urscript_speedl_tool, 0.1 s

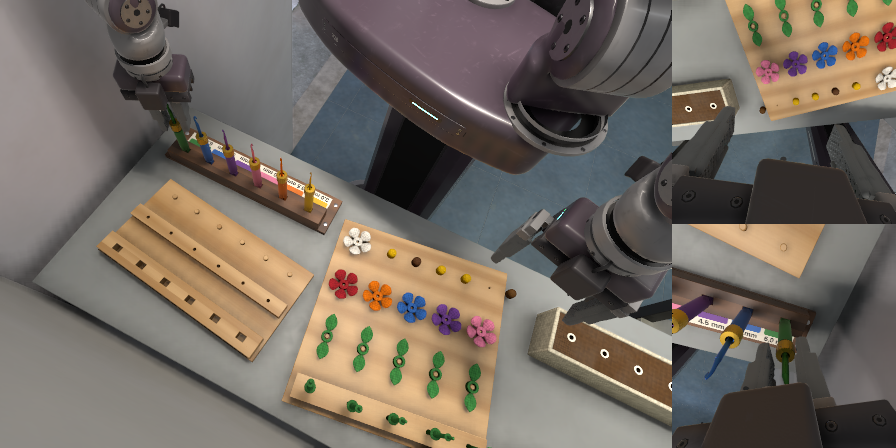R -220 545 429, 1 100 1, -100 1 -3, 24. L 285 417 127, 1 100 0, -71 1 70, 94. Base. Camera 663, 9 91 41, 99 -10 0

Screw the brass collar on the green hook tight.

speedl(in_tool([0.000, 0.000, 0.000, 0.00, 0.00, 0.00]), a=5) # right
rq_move(244) # right
speedl(in_tool([0.000, 0.000, 0.000, 0.00, 0.00, 0.00]), a=5) # left
rq_move(0) # left
set_base([0.000, 0.000, 0.00])
